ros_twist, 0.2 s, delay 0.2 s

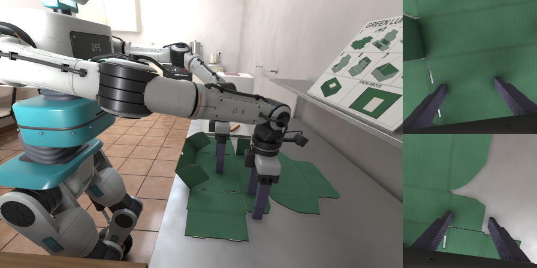R 624 -169 14, 1 4 -100, -2 -100 -4, 80. L 533 37 15, 1 0 -100, -1 -100 0, 105. Camera 479 -612 398, -2 92 -39, 100 5 5

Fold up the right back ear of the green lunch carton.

right_twist: {linear: {x: 0.001, y: 0.034, z: 0.004}, angular: {x: 0.00, y: 0.00, z: 0.00}}
right_gripper: {position: 0.080}
left_twist: {linear: {x: 0.000, y: 0.000, z: 0.000}, angular: {x: 0.00, y: 0.00, z: 0.00}}
left_gripper: {position: 0.105}
